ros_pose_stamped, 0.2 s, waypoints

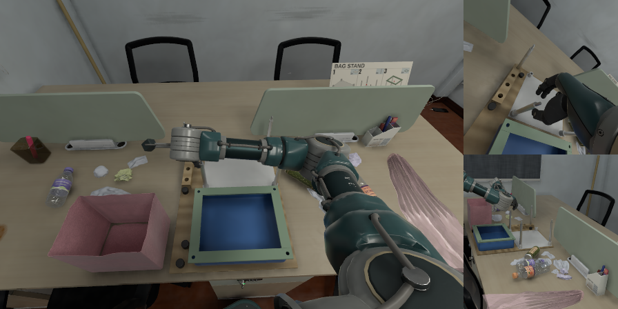R 554 -106 959, 4 -4 -100, 90 -44 5, 32, tips 15 23 124, 24 70 125, 6 70 126, -10 41 66, -22 39 59. Base. Head -24 49. Camera 125 -35 1469, 60 -27 -76, -41 -91 0
pose: {position: {x: 0.5544, y: -0.1065, z: 0.9590}, orientation: {x: 0.849, y: 0.528, z: 0.006, w: 0.027}}
gripper: {position: 0.0318}
thumb: {thumb_x: 0.0146, thumb_y: 0.0232, thumb_z: 0.1244}
index: {index_x: 0.0240, index_y: 0.0701, index_z: 0.1255}
middle: {middle_x: 0.0062, middle_y: 0.0700, middle_z: 0.1257}
ring: {ring_x: -0.0100, ring_y: 0.0406, ring_z: 0.0655}
little: {little_x: -0.0215, little_y: 0.0391, little_z: 0.0594}
base: {forward: 0.0000, left: 0.0000, turn_left: 0.000}
head: {pan: -0.419, tilt: 0.854}

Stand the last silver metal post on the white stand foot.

pose: {position: {x: 0.5687, y: -0.1042, z: 0.9885}, orientation: {x: 0.844, y: 0.535, z: 0.006, w: 0.026}}
gripper: {position: 0.0336}
thumb: {thumb_x: 0.0147, thumb_y: 0.0231, thumb_z: 0.1244}
index: {index_x: 0.0240, index_y: 0.0710, index_z: 0.1255}
middle: {middle_x: 0.0062, middle_y: 0.0710, middle_z: 0.1258}
ring: {ring_x: -0.0101, ring_y: 0.0406, ring_z: 0.0656}
little: {little_x: -0.0210, little_y: 0.0392, little_z: 0.0592}
